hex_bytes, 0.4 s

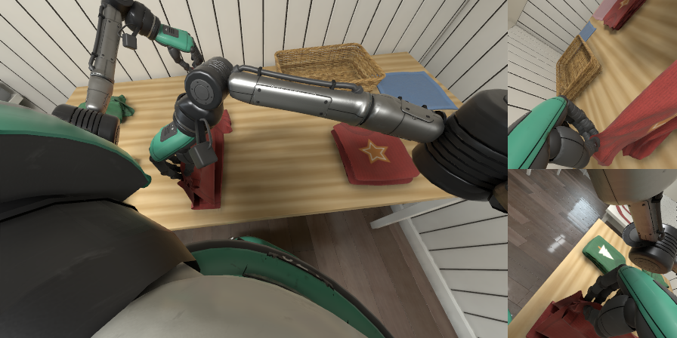R -171 329 186, -4 100 0, -99 -4 -14, 1, tips 17 44 121, 22 60 125, 5 60 125, -13 55 122, -28 57 109. L -227 326 585, 0 98 21, -99 3 -13, 0, tips 14 -44 121, 17 -58 125, 4 -54 123, -12 -52 122, -27 -53 110. Base. Head 26 54. Camera 492, -4 87 50, 100 5 0

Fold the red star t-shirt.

7F57088F3800800800FFF80080080080080080080080080080080080080080080082C70290D800800800FFF800800800800800800800800800800800800800800800800800800800800
